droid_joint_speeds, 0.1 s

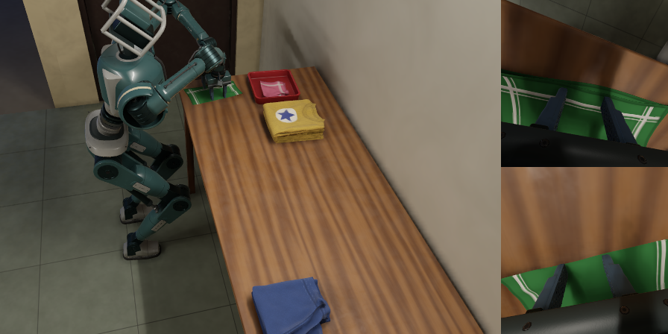R joints 118 -15 -128 82 -49 54 156, 404 110 14, 1 2 -100, -99 -12 -1, 50. L joints 112 53 -121 121 -84 67 161, 384 203 14, 1 -8 -100, 99 13 0, 49. Torso joints 256. Base. Camera 34 -1677 1384, 21 67 -71, 97 -25 5

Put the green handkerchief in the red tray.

[-0.01, -0.01, -0.01, 0.00, 0.00, -0.01, 0.00, 0.55, 0.00, 0.00, 0.00, 0.00, 0.00, 0.00, 0.00, 0.55, 0.000, 0.000, 0.000, 0.00]
